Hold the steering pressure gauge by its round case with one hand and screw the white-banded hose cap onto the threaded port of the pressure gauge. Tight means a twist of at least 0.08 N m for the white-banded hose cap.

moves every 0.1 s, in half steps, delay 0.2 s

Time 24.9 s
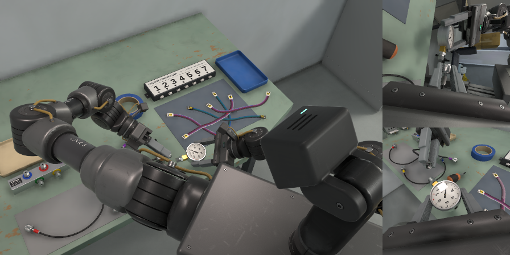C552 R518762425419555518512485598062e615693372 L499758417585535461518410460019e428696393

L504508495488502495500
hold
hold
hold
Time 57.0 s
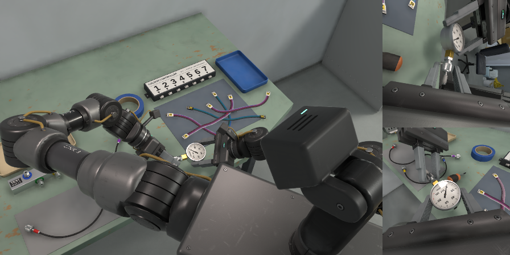C552 R518762425419555518511485598062e615693372 L505763417580553473528427437031e422697384

L504496495456502480500
L504496495459502480500
L503498497458502482500
L502498501466500487469
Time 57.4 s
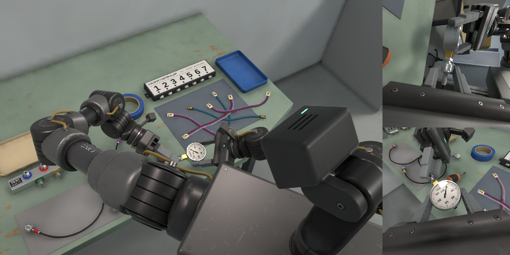C552 R518762425418555518511485598062e615693372 L505762417587529459514407466031e434704394

hold
L501498498496500499500
L501498496
hold
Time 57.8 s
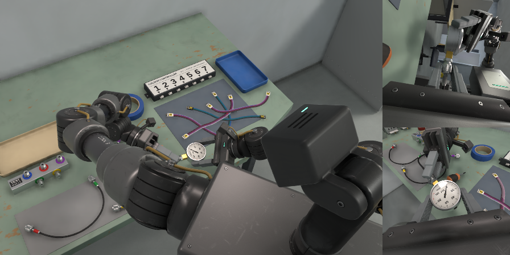C552 R518762425418555518511485598062e615693372 L505762417588517456509402480019e442705401

hold
L501502498507502504500
L503502497523502510500e452496461
L501502496535500515500
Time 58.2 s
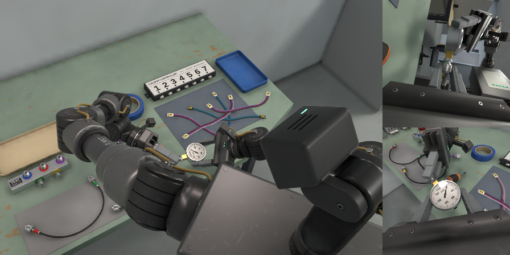C552 R518762425418555518512485598062e615693372 L506762417588518456509403479019e441705400

L498500496541500517500
L498498499541500517500
L500500503542500518500
L500504503557500526500
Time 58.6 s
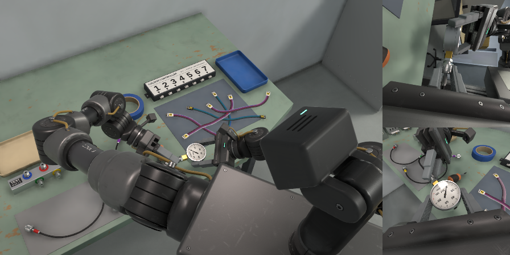C552 R518762425418555517511485598062e615694372 L505762417585535461518411458019e432704392

L499504502582500537500
L497502500601498545500
L499498502608498546500
L500496503602500544500
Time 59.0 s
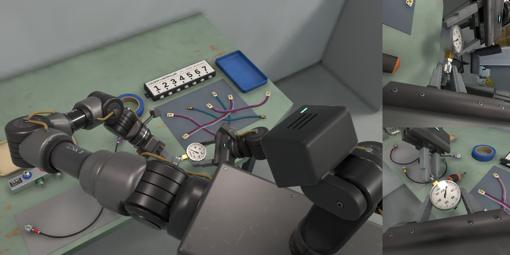C552 R518762425418554517510486598062e615694372 L505763418572568491535452420019e417689381

L502496504589500538500
L502498504576500532500
L503498503569502528500
L498496499551500523500
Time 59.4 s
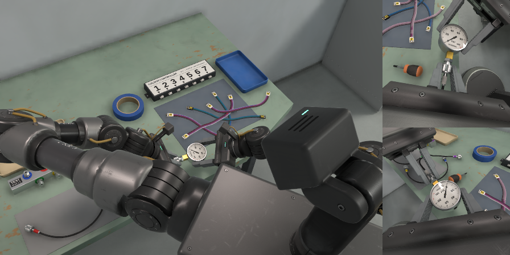C552 R518761424418555516509485599062e615693372 L505763419554577534541512409019e413681377

L500496494526500512500
hold
hold
hold
